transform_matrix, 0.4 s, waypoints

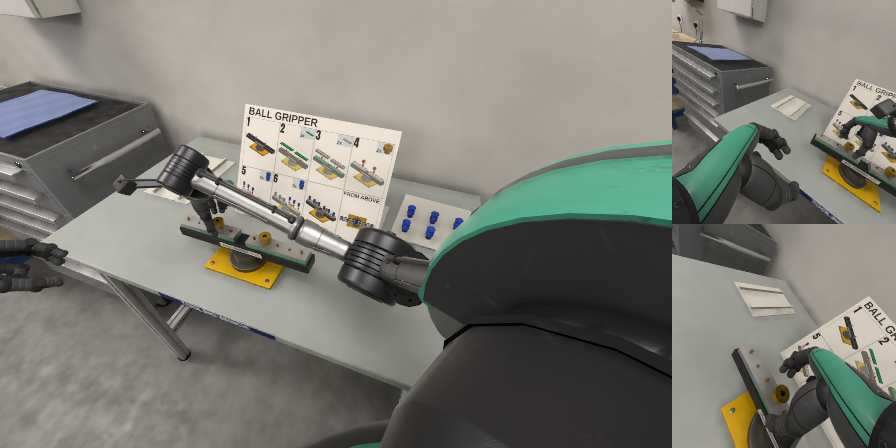R 600 -174 119, -1 0 -100, 86 -51 -1, 62, tips 15 8 125, 24 86 126, 6 86 125, -10 41 63, -22 39 57. L 588 93 183, -15 -75 -64, -98 20 0, 40, tips 15 -19 124, 24 -75 125, 7 -74 125, -10 -40 66, -22 -39 59. Base. Head -42 43. Camera 73 -55 568, 53 -49 -70, -67 -74 2
right matrix: 0.512 0.859 -0.009 0.600 0.859 -0.512 0.002 -0.174 -0.003 -0.009 -1.000 0.119; gripper: 0.062; thumb: 0.015 0.008 0.125; index: 0.024 0.086 0.126; middle: 0.006 0.086 0.125; ring: -0.010 0.041 0.063; little: -0.022 0.039 0.057
left matrix: -0.125 -0.980 -0.152 0.588 -0.630 0.197 -0.751 0.093 0.767 0.002 -0.642 0.183; gripper: 0.040; thumb: 0.015 -0.019 0.124; index: 0.024 -0.075 0.125; middle: 0.007 -0.074 0.125; ring: -0.010 -0.040 0.066; little: -0.022 -0.039 0.059
base: 0.000 0.000 0.000
head: -0.733 0.751

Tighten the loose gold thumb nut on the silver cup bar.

right matrix: 0.048 0.999 -0.018 0.606 0.999 -0.048 -0.004 -0.175 -0.005 -0.018 -1.000 0.121; gripper: 0.064; thumb: 0.015 0.009 0.124; index: 0.024 0.085 0.126; ring: -0.010 0.041 0.066; little: -0.021 0.039 0.059
left matrix: -0.125 -0.980 -0.152 0.588 -0.630 0.197 -0.751 0.093 0.766 0.002 -0.642 0.183; thumb: 0.015 -0.020 0.124; index: 0.024 -0.074 0.125; little: -0.021 -0.039 0.059
head: -0.730 0.750
